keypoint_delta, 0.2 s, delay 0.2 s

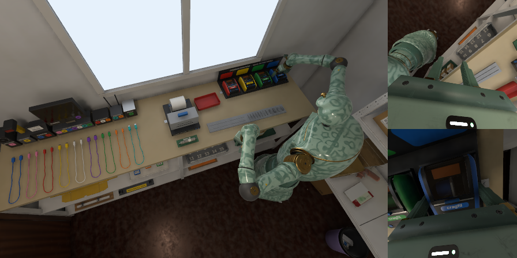R 771 1175 1143, -7 98 20, 95 0 31, 107. L 318 1046 414, 1 100 0, -77 1 64, 43. Base. Camera 2043, 3 89 45, 100 -3 0

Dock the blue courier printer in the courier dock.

R501492501496500498504500500 L500500500 B500500500
